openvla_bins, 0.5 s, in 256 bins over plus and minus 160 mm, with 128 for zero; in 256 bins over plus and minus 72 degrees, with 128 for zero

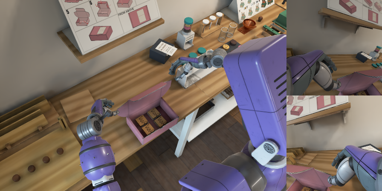R 154 -99 1203, -61 73 32, -56 -68 47, 32, tips 14 24 125, 21 70 126, 4 70 125, -12 71 122. L -131 56 1085, 58 8 81, 56 68 -47, 32, tips 15 -23 125, 21 -70 125, 4 -70 125, -12 -71 122. Base. Camera 1121, 2 -59 -81

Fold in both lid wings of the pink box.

115 146 134 129 127 128 27 128 134 128 128 121 128 128 121 128 128 122 128 141 131 145 128 129 129 37 128 123 128 128 134 128 128 133 128 128 134 128 128 128 128
